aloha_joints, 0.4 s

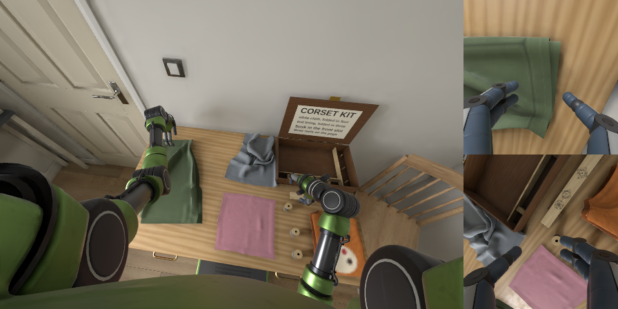R joints 13 -23 139 35 -76 127, 400 -222 972, 26 0 -97, -74 -64 -20, 60, tips 0 -39 145, 12 38 147, -12 38 147. L joints 21 32 59 11 -59 160, 663 428 857, -11 -1 -99, 99 6 -11, 69, tips 0 44 145, 12 -43 147, -12 -43 147. Torso joints 678. Base. Head 8 58. Camera 102 11 1669, 52 7 -85, 14 -99 0
[0.364, 0.553, 1.032, 0.196, -1.023, 2.789, 0.55, 0.000, 0.044, 0.145, 0.012, -0.043, 0.147, -0.012, -0.043, 0.147, 0.224, -0.399, 2.420, 0.609, -1.328, 2.223, 0.47, 0.000, -0.039, 0.145, 0.012, 0.038, 0.147, -0.012, 0.038, 0.147, 0.678, 0.000, 0.000, 0.000, 0.141, 1.011]

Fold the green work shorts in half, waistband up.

[0.371, 0.577, 0.928, 0.208, -0.956, 2.764, 0.55, 0.000, 0.044, 0.145, 0.012, -0.043, 0.147, -0.012, -0.043, 0.147, 0.224, -0.398, 2.420, 0.609, -1.328, 2.223, 0.48, 0.000, -0.040, 0.145, 0.012, 0.038, 0.147, -0.012, 0.038, 0.147, 0.678, 0.000, 0.000, 0.000, 0.138, 1.011]
